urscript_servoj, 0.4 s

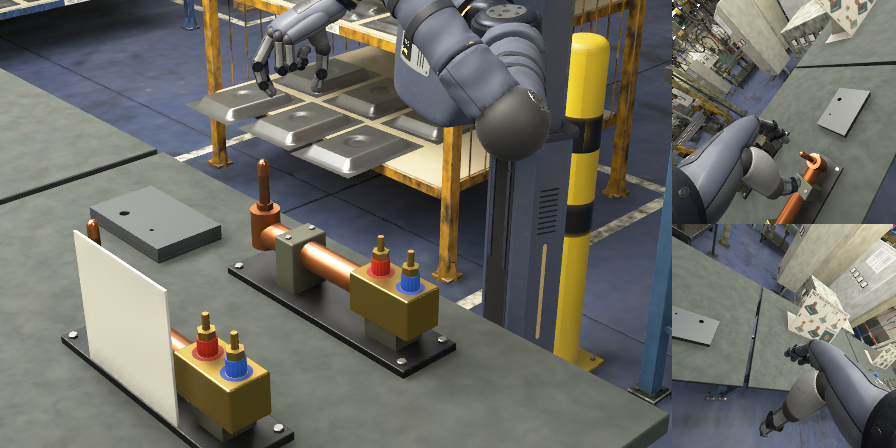R joints 113 55 -71 114 -94 100 -123, 473 -224 334, 0 0 -100, 100 0 0, 96, tips 15 -12 123, 21 106 124, 4 106 125, -13 107 122, -28 104 102. L joints 84 66 -41 129 82 -102 50, 429 267 289, 6 0 -100, -99 9 -6, 51, tips 15 -14 125, 24 -79 125, 6 -79 126, -10 -41 65, -21 -39 58. Torso joints 652. Camera 862 1681 822, -29 -84 -46, -94 34 -1
servoj([1.9725, 0.9643, -1.2403, 1.9919, -1.6445, 1.7446, -2.1430]) # right
rq_move(0) # right
set_thumb([0.015, -0.012, 0.123]) # right
set_index([0.021, 0.106, 0.124]) # right
set_middle([0.004, 0.106, 0.125]) # right
set_ring([-0.013, 0.107, 0.122]) # right
set_little([-0.028, 0.104, 0.102]) # right
servoj([1.4734, 1.1547, -0.7122, 2.2470, 1.4300, -1.7884, 0.8724]) # left
rq_move(121) # left
set_thumb([0.015, -0.014, 0.125]) # left
set_index([0.024, -0.079, 0.125]) # left
set_middle([0.006, -0.079, 0.126]) # left
set_ring([-0.010, -0.041, 0.065]) # left
set_little([-0.021, -0.039, 0.058]) # left
set_torso([0.652])

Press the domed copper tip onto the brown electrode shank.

servoj([1.4971, 1.1430, -0.7040, 2.2427, 1.4523, -1.8166, 0.8810]) # left
rq_move(119) # left
set_index([0.024, -0.080, 0.125]) # left
set_middle([0.006, -0.080, 0.125]) # left
set_ring([-0.010, -0.040, 0.066]) # left
set_little([-0.021, -0.040, 0.059]) # left
